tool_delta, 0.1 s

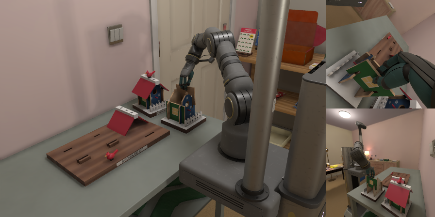R 88 529 1271, -4 100 4, -67 1 -75, 0, tips 12 33 104, 18 44 105, 4 45 105. Base. Camera 688, -1 45 90, 100 3 0

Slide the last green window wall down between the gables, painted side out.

R501499507499499500500t506536476i497475485m500487492 B500500500
